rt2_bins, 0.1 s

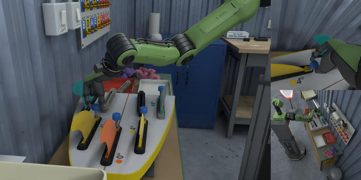R 470 -582 158, 0 -1 -100, -25 -97 1, 1, tips 2 36 124, 29 59 126, 7 44 69, -10 43 61. Base. Camera 1029 -139 485, -82 -44 -36, -48 88 1

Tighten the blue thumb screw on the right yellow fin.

0 128 128 128 128 128 128 255 129 127 128 127 129 128 128 128 128 128 128 128 128 128 128
